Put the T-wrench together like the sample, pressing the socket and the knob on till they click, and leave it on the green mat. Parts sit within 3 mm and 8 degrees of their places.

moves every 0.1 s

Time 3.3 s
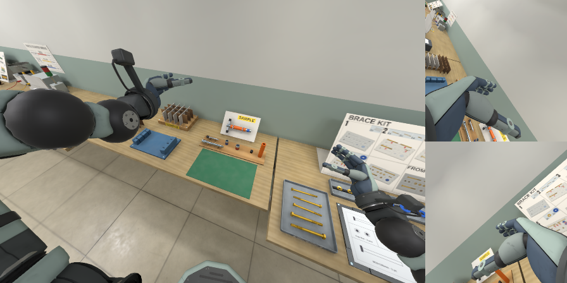C544 R588581319434491575575498566081t513490603i518589604m503590605r489590602e620591200 L477533346576497565564483425081t513510603i518411604m503411605r489410602e400531277

R499499499 L499499499
B502503494
B506509480
B511517462
B515523448
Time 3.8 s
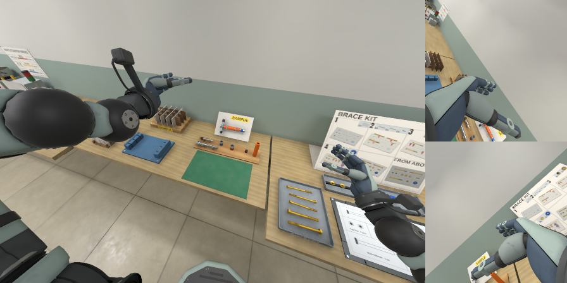C543 R588581320434491575575498566081t513490603i518589604m503590605r489590602e621591203 L477533346576497565564483425081t513510603i518411604m503411605r489410602e399531275

B518526442
L498501500 B518525443
B515522451
B510515465
B504507484
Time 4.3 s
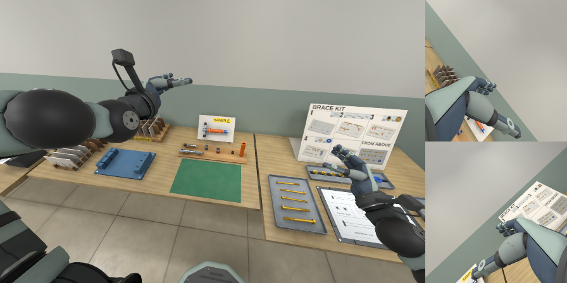C544 R588581319434491575575498566081t513490603i518589604m503590605r489590602e621591199 L477534346576497565564483425081t513510603i518411604m503411605r489410602e400531276

hold
hold
hold
hold
hold
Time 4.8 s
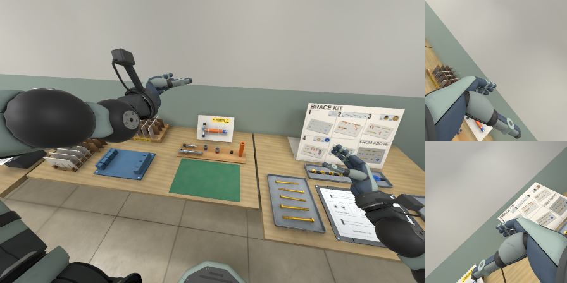C544 R588581319434491575575498566081t513490603i518589604m503590605r489590602e620591200 L477533346576497565564483425081t513510603i518411604m503411605r489410602e399531277

hold
hold
hold
hold
hold
Lr500501500
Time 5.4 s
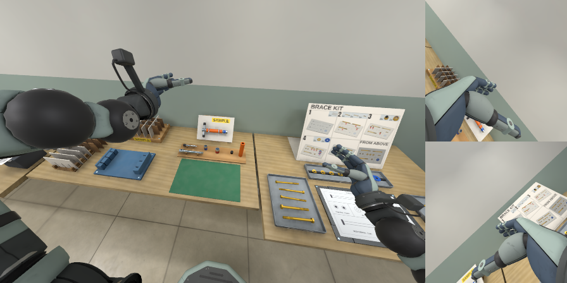C544 R588581319434491575575498566081t513490603i518589604m503590605r489590602e620591200 L477533346576497565564483425081t513510603i518411604m503411605r489410602e400531277

Li501500500r500515501
Li502500500m501500500r500540492
Lm502500500r502553468
Lr502539454
hold
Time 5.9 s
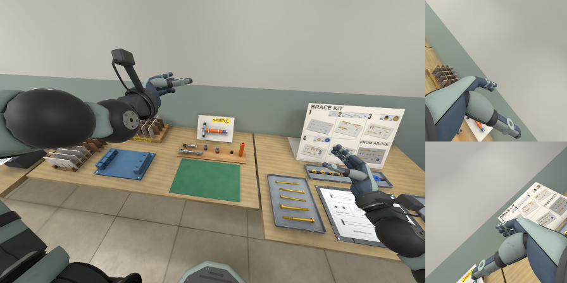C544 R588581319434491575575498566081t513490603i518589604m503590605r489590602e620591200 L477533346576497565564483425081t513510603i520411604m505411605r491466566e400531277

hold
Lr500500495
hold
R498500500 L499502500500500502500
R497501502 L498505501500501504500t500499501i500501501m500501500
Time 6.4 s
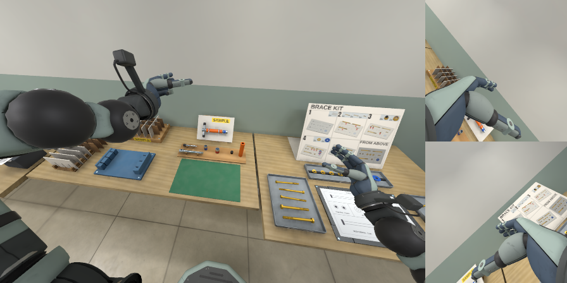C544 R588581319434491575575498566081t513490603i518589604m503590605r489590602e621591200 L477534346576498565564484425081t513511603i520411604m505411605r491466556e400531277

R496504505499499499500 L497511504499503507500t500497501i500503501m500502500r500500499
R494506508499498498500t500501500i500499500m500499500r500499500 L496516507499503510500t500492502i500507502m500504500r500500498
R491508511499498498500t500503501r500498500 L496520510499504514500t500497501i500501500m500502500r501500500
R490511514498497498500t500509502i500495501m500497500r500496500 L496524511498505516500t500496501i500499500m500502500
R488513517498497498500t500503501i500497501r500498500 L496525511498505517500t500490502i500502500m500506501r500500499
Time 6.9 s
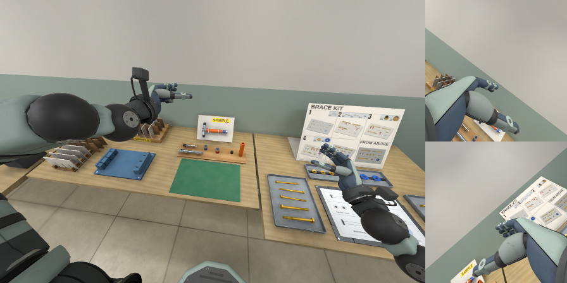C544 R584586326431495572572497569080t513495605i518586605m503588605r490587602e624587208 L476546351578519559561497421077t513505605i519417606m505414605r492466555e396538279

R486515519498497498500t500504501i500496501m500499500r500496500 L496525511498505517500t500498500i500497499m500503500r499500500
R486516520497496497500t500507501i500494501m500498500 L497525511498505517500t500500499i500500499m500503500
R486516520497496497500t500502500i500497500m500497500r500498500 L497525511498505517500t500502500i500498500r500500501
R486516520497496497500m500495500r500497500 L496525511498505517500t500489501i500505501m500507500r500499499
R486516520497496497500t500500499i499500500m500499500r500496500 L496525510498506517500t500500499i500501500m500502500r501500500
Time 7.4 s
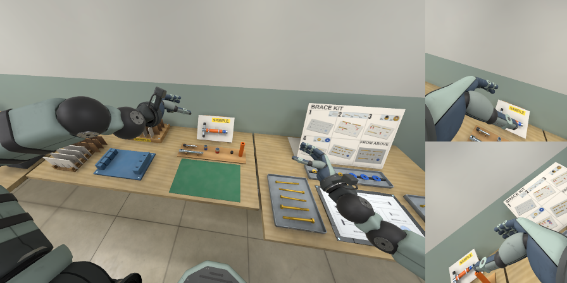C544 R576595337425503567567497575072t513498605i518581606m503583605r490583602e627577227 L474561358572547551552512415064t513497606i519419607m505421605r491466555e394542281

R485515520498497497500t500512501i500493501m500497500 L497525510498506517500t500501499i500502499m500503500
R485515521498497498500t500500499i500498500 L497526511498505517500t500504498i501501498m500502500r500500501
R486516521497496498500t500500499i500498499m500495500r500497500 L497526512498505517500t500499499i501503498m500504500
R486516520497496497500t500499499i500502499m500499500r500496500 L498525511498505517500t500497500m500504500e508503512
R486516520497496497500t500513500i500494500m500495500 L498525510498505517500t500495500i500499499m500503500
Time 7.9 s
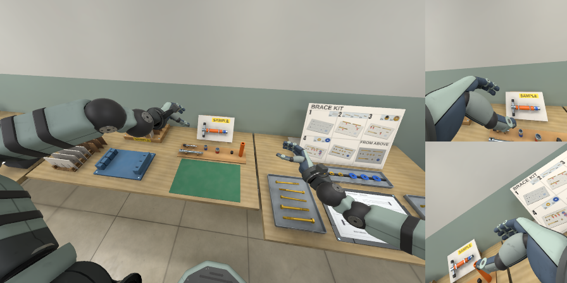C544 R568605348421510561561498579064t513502604i517578605m503580605r490577602e624571247 L472576364558570542537523410060t513498605i520425605m505425605r491466556e396544285

R486515520497497497500t500502500i500498500m500498500 L498525511498505517500t500495500i500501500m500504500
R486515520498497497500t500501500i500497500m500495500r500497500 L498525511498505517500i500504500
R486516520498496497500t500502500i500498500m500498500r500496500 L498526511499505517500t500494500i500504500m500503499r500500499
R486516520497496497500t500511499i500494500m500497500 L498526511499505517500t501484499i499508500m500508499r500500497
R486516520497497497500t500501500i500498500m500498500 L498525511498505517500t500498500i500501500m500502500r500501500
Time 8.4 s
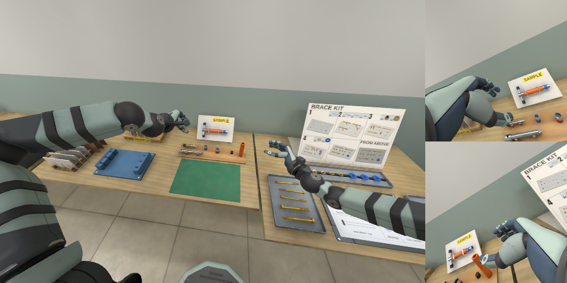C544 R561614360418517554555499584048t513512604i517571605m503575605r490573602e617571263 L471591371535587534519529406042t513486604i520430606m505432605r491466554e403544292

R486516519497497497500t500499500i500498500m500495500r500497500 L498526511498505517500t500499500i500503500m500503501r500500501
R487516518498497498500t500499500i500499500m500499500r500496500 L498526511498505517500t499498500i500502500m500502500r500500501
R488516516498497498500t500507499i500496500m500499500 L498526511498505517500t500489499i500506500m500506499r500499499
R488516513t500500499i500498500m500498500 L499526511499505517500t500499500i500501500m500502500r500500501
R489516511499499499500t500501500m500498500 L499527510499505517500t500501500i500503500m500502500r500500501e522506517
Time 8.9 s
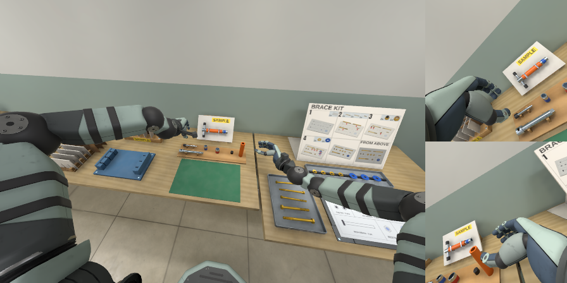C544 R555623368416522550551500586044t513514604i517568605m504572605r490569602e609574275 L469605377510595529502529404033t513481604i520434606m505436605r491466555e413544299

R490516509499499499500t500496501m500496500 L498526510498504517500t500498500i500503500m500502500r500500501e523507516
R491516506 L498527509498504515500t501489498i500507499m500505499r500500498e522509515
R492517504t500498500m500498500 L499528507499504512500t500499500i500502500m500502500r500500499
R493515503 L499529505499503509500t500499500i500502500m500501500
R494512502 L499530502500501505500t499505501r500500501
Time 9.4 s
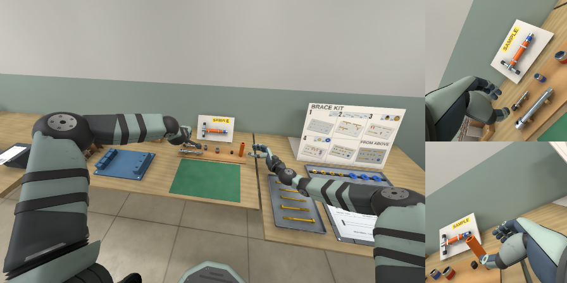C544 R550632372416523548550501587046t512510605i517568605m504569605r490569602e603580281 L468621382488596526488524404028t513479604i520438605m505439605r491466554e423548306

R495510501 L500528500500500502500
R495508501 L500524499
R497505501 L499517499
R499502500 L499510499t500501500
hold
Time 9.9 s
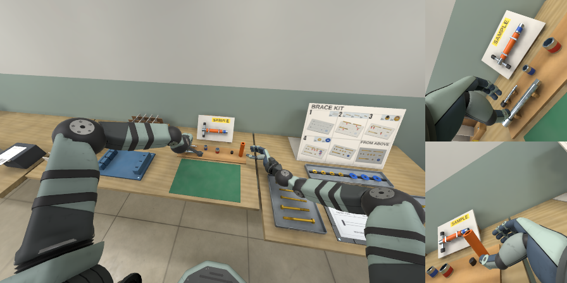C544 R548637373416523548550501587046t512510604i517568605m504569605r490569602e601584282 L468633382486596526487524404030t513482604i520439605m505439605r491466555e426554309

R499500499 L500500498
hold
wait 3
R500498498
L500499498
R500498498
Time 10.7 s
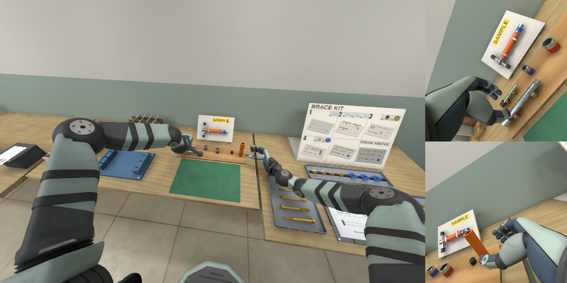C544 R548636373416523549550500587046t512510604i517568605m504569605r490569602e601584282 L468633382486596526487524404031t513482604i520439605m505439605r491466555e426554309

hold
L499499499
hold
R498500499 L500500499
R496501500 L500503500
R493502502 L499507500501500500500
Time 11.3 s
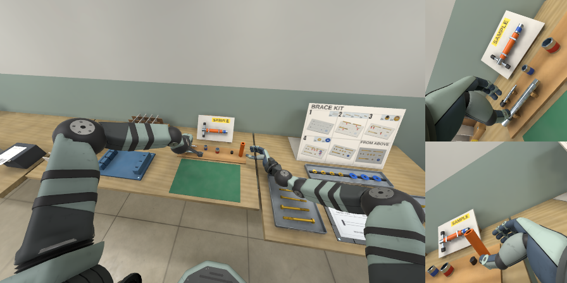C544 R548637373416523549550500587046t512510604i517568605m504569605r490569602e601584283 L468633382486596526487524404031t513482604i520439605m505439605r491466555e426554310

R490505505 L499512501
R487506506t500502500i500499500r500499500 L499516502501501500500t500499500
R487505505t500507500i500497500m500498500 L499516502
R489504504t500503500m500497500r500497500 L499514501t500498500i500502500m500502501
R491502504t500503500m500498500r500497500 L500512499t500496500m500501500
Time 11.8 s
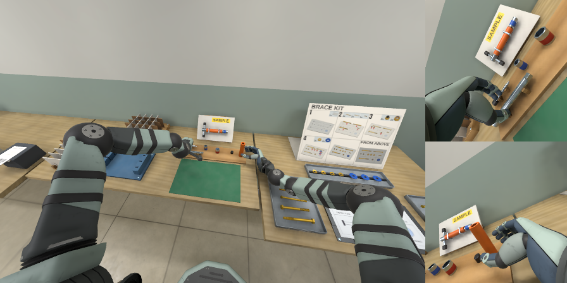C544 R541640376416523548550500587040t513514604i517566605m504567605r490568602e596587286 L468641383486595527486525404029t513481604i520439605m505439605r491466555e427559311

R494501503t501507499i500495499m500497499r500497500 L500508498t500499500i500501500
R496500501t500499500i500499500m499500500 L500505499i500501500m500501500
R497500500t500499500m500499500 L500503499t500495499i500503499m500503499r500500499
Lt500499500i500501500m500500501r500500501
Lt500499500i500501500m501500500r500500501
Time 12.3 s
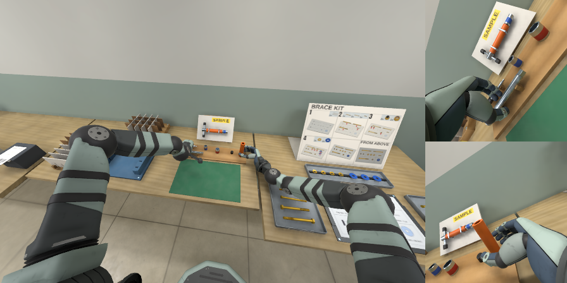C544 R539640378416523549550500587038t513515604i517565605m504565605r490565602e594588287 L468644383486595527486525404023t513478604i520442605m505441605r491466556e428561312

Rt500501500i500498500m500499500r500499500 Lm500500501
Rt500504500i500495500m500496500r500495500 Lt500497500i500504500m500504500
Ri500495500m500495500 Lt500496500i500504500m500505500r500500499
Rt500504500i500495500m500495500r500495500 Li500505500m500506500
Rt500504500i500494500m500495500r500495500 Lt500497500i500505500m500505500
Ri500494500m500495500r500495500 Lt500497500i500505500m500505500
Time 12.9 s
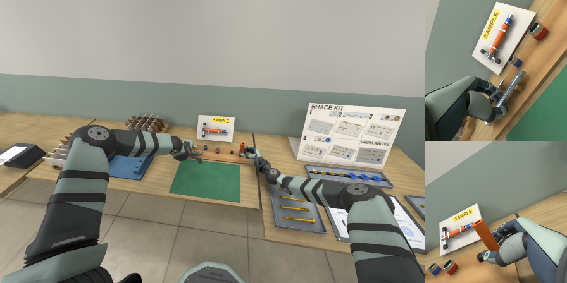C544 R539640378416523548550500587028t513519604i517559605m504560605r490560602e594588287 L468644383486595527486525404015t513474604i520447605m505447605r491466555e428561312

Rt500504500i500494500m500495500r500495500 Lt500497500i500505500m500506500
Rt500504500i500494500m500495500r500495500 Lt500497500i500500499m500503500
Rt500504500i500494500m500495500r500495500 Lt500498499i500502499m500502499
Rt500502500i500497499m500499500r500494500 Lt501491497i499505498m500505497r500500499
Rt501509498i500495498m500499499r500498499 Lt501485494i499509497m499508495r500500497
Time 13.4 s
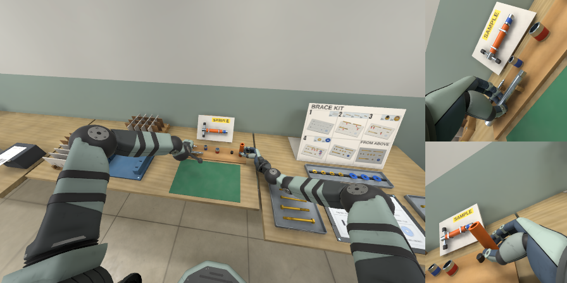C544 R539640378416523549550500587019t513521605i517552606m504554606r490553603e594588287 L468644383486595527486525404010t513472604i520449605m505450606r491466555e428561312

Rt501517495i500492496m500497498r500497499 Lt502483494i498510497m499509496
Rt502520493i500490496m500496498r500497499
Rt501518494r500497499 Lr500500498
Rt501518494i499488496m500494498 Lm500509496r500500498
Lr500500498
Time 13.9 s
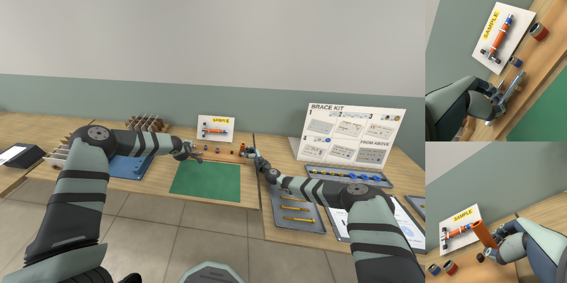C544 R539640378416523549550500587017t513524604i518552605m503554605r489552602e594588287 L468644383486595527486525404008t513471604i519451605m505451605r491466551e428561312

hold
Lr500499498
R499497498 L500497499e497503499
R499494498 L500493499e497501499
R499490499 L499487498r500499498
R500485498e504495499 L500481498
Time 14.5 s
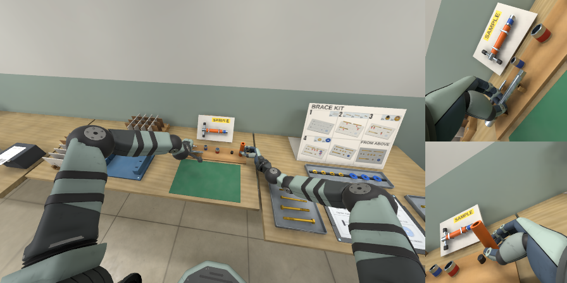C544 R539639377416523548550500587017t513524604i517552605m503554605r489552602e595586287 L468642383486595527486525404008t513471604i519451605m506451605r491465548e426560311

R499480497 L501477497500500499500
R498478496 L502477497499500497500
R496474494500499499500 L504481495498501494500
R493472489500497499500 L506487492497502491500
R488469483500496499500 L509492489496502487500
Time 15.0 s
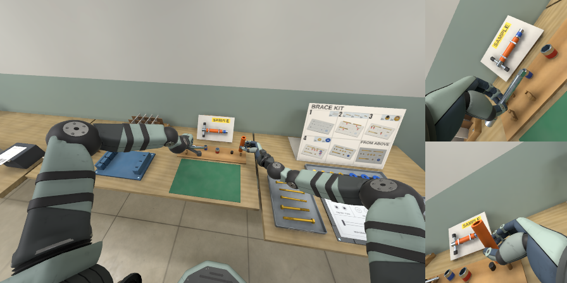C544 R538628376415524547549500587016t513524604i517552605m503553605r489551602e599577285 L469633381493597525487524404008t513471604i519451605m506451605r491464547e422555308

R485466478500495499500 L512497487495503485500
R482465476500495499500 L512499487495503484500
R482466475500495499500 L512499487495503483500
R483470476500495499500 L512499487495503483500
R483475476500496500500 L512499487495503483500
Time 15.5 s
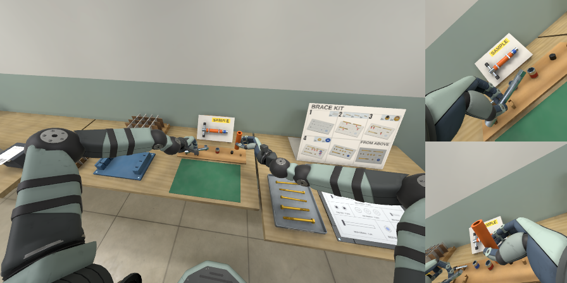C544 R529610364412525540541499591016t513524604i517552605m503553605r489551602e604563279 L477632375522596515488519402008t513471604i519451605m506451605r491464547e412558304

R485482478500497500500 L513499487494503483500
R486487479 L513500487494503483500
R486492481500499500500e502497498 L513500487495503483500
R487496482500499500500 L513500486495503483500
R488499482 L513500487495503483500
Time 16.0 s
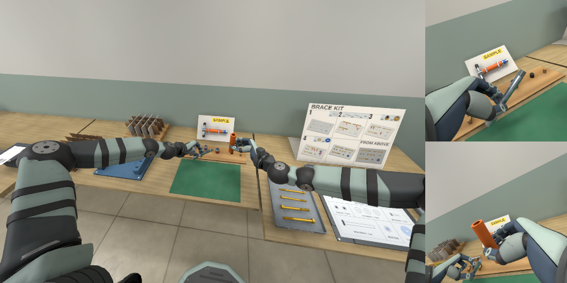C544 R520603352411526536538500593016t513524604i517552605m503553605r489551602e605560277 L486632367555583503487512402008t513471604i519451605m506451605r491464547e405565302

R488499482 L513500487495503483500
R489499484 L513500487495503483500e493520497
R491499486 L513500487495503483500
R494499490 L513501487495503483500
R496499494 L513501487495502483500
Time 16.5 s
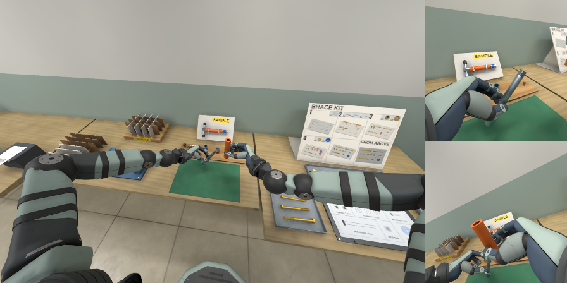C544 R515602344410526536537500593016t513524604i517552605m503553605r489551602e604559277 L494632360579561491484507401008t513471604i519451605m506451605r491464547e402575300

R498500496 L513501487495503484500
L514501487494503484500
L514501486494503483500
Rt500518494 L514501486495503483500
L514501487496502485500
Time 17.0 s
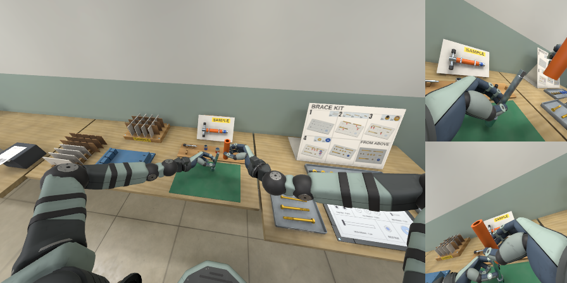C544 R514602344410526536537500593016t513524604i517552605m503553605r489551602e604559278 L502632353593533482480502402008t513471604i519451605m506451605r491464547e403585301

L515502487496502487500
L515503487497502491500t501484494i499508497m499508496r500499500
L515503488498501495500
L514502489500500497500
L512503490
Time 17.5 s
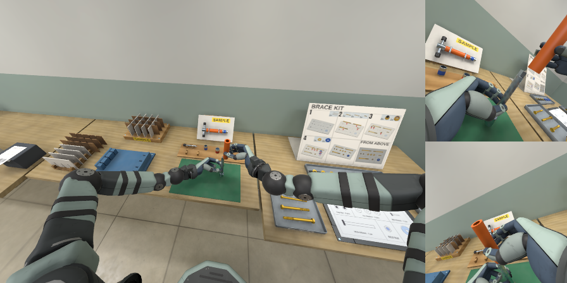C544 R514602344410526536537500593016t513524604i517552605m503553605r489551602e604559278 L510633347596518478478501403007t512471604i520451605m505451605r491463547e407592302

L509502493
L505501496
L502500497
hold
hold
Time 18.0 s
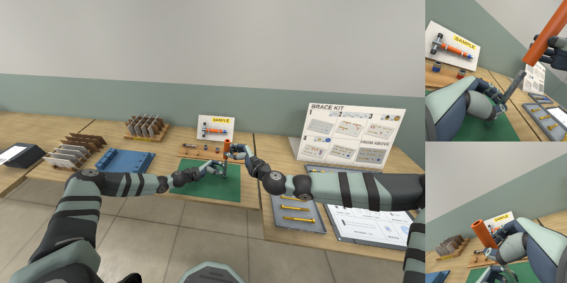C544 R514602344410526536537500593016t513524604i517552605m503553605r489551602e604559278 L513634345596517478478501403007t512471604i520451605m505451605r491463547e408594303

hold
R500500499
R500501499499500500500 L500500499
R501503498 L500501499
R501505498499500499500t499518494 L500502499
R501506498 L500502499
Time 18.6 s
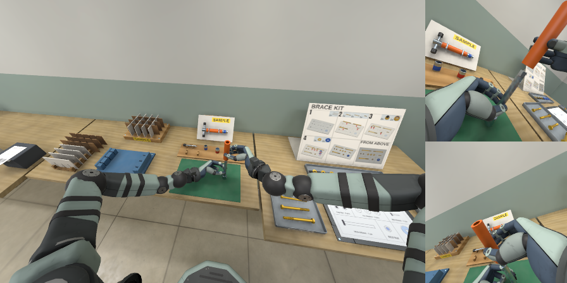C544 R515604343411527536537501593016t513524604i517552605m503553605r489551602e604560278 L512635345596517478478501403007t512471604i520451605m505451605r491463547e409594303

R501506498 L500502499
R501505498 L500502499
R500502498499500500500 L500502498t501488496i499506498m500506498
R500500499 Lt500496499i500502499m500502499
Lt500501500i500499500m500499500
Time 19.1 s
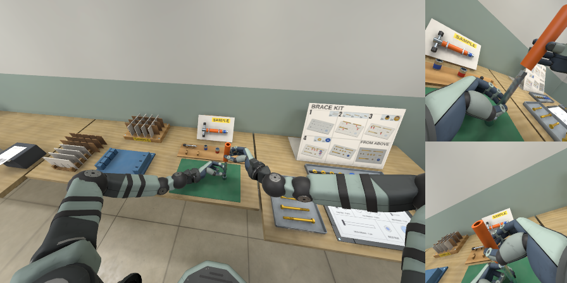C544 R515606343411527535537502593016t512524604i517552605m503553605r489551602e604561278 L512637345596517478478501403008t512472604i520451605m505451605r491463547e409595303

hold
Li500499500m500499500
Lt500501500i500499500
Lt500503500i500497500m500497500
Lt500507500i500493500m500492499r500501502
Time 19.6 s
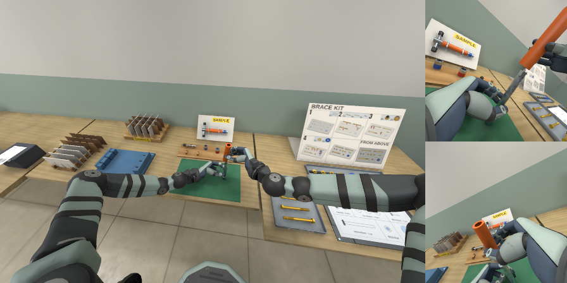C544 R515606343411528535537502593016t511524604i517552605m503554605r489551602e604561278 L512637345596517478478501403014t512475604i520447605m505448605r491463547e409595303

Lr500502505
Lm500495500r500502505
Li500498500r500502505
Rt502518494 Lr500501504
hold
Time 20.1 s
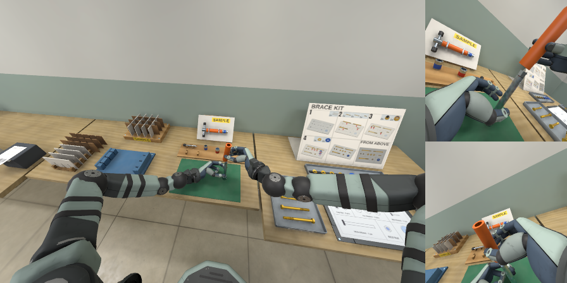C544 R515606343411528535537502593016t511524604i517552605m503554605r489551602e604561278 L512637345596517478478501403026t512480604i520442605m505441605r492466554e409595303

hold
R500500498499500499500
R500499498498500498500
R499499499497500496500
R499499499495500495500
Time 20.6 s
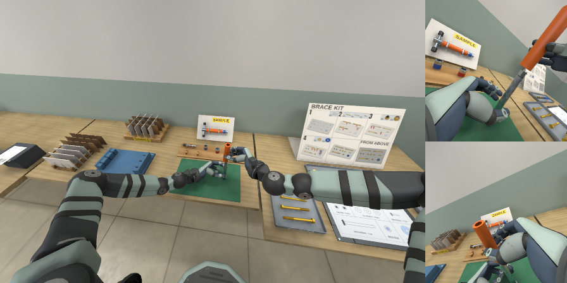C544 R515606343412533534537504593016t512524604i517552605m503553605r489550602e603558278 L512637345596517478478501403026t512480604i520442605m505441605r491466555e409595303

R500499499495500496500
R500499499497500497500
hold
R500499499500500499500
hold
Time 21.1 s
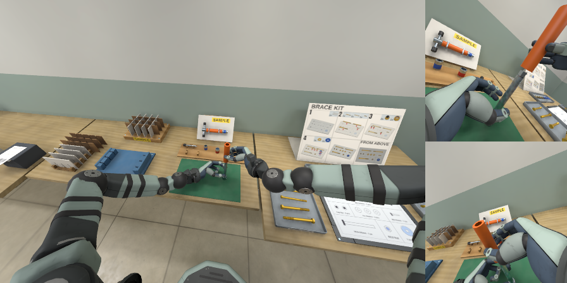C544 R515607343413538533538506592016t512524604i517552605m503553605r489550602e602553278 L512637345596517478478501403026t512480604i520442605m505441605r491466555e409595303

hold
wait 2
R500500499t503518494
R501501499501500500500
R501503499
R501504499
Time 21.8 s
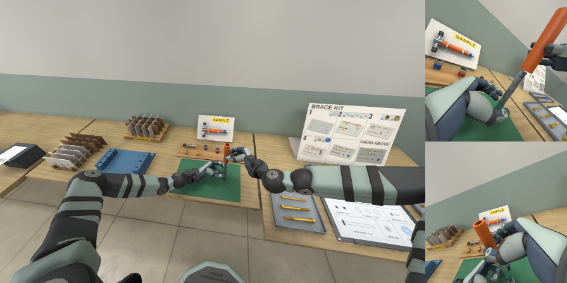C544 R515608343413537533538505593016t513524604i517552605m503553605r490550602e602554278 L512637345596517478478501403026t512480604i520442605m505441605r491466555e409595303

R500504499
R500504499
hold
hold
hold
R500500499501500500500
